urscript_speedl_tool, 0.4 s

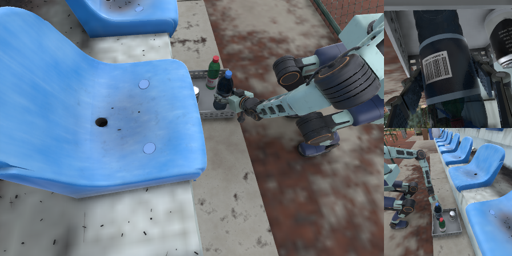R 191 830 610, -34 61 72, -90 0 -43, 74. Camera 1049, 3 89 45, 100 -3 0

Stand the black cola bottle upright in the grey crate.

speedl(in_tool([0.003, 0.001, 0.003, 0.00, 0.00, 0.00]), a=5)
rq_move(125)
